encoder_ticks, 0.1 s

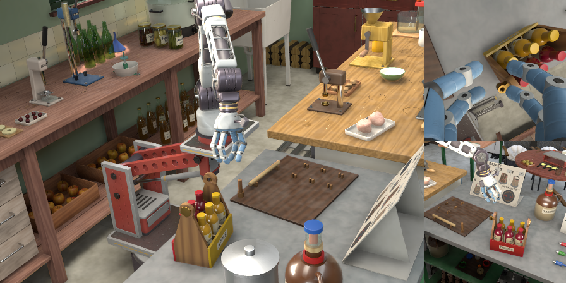R joints 51 18 101 -9 44 63, 644 -475 272, 11 -30 -95, -33 -91 25, 28, tips 19 -22 146, 18 22 146, -18 21 147, -18 -22 147. Torso joints 385. Base. Camera 1475 -1805 1110, -50 75 -44, 85 52 -8
2626,2250,3198,1949,2549,2764,28,19,-22,146,18,22,146,-18,21,147,-18,-22,147,385,0,0,2048

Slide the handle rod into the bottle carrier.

2599,2228,3247,1947,2549,2688,28,19,-23,147,18,22,147,-18,22,147,-18,-22,147,385,0,0,2048
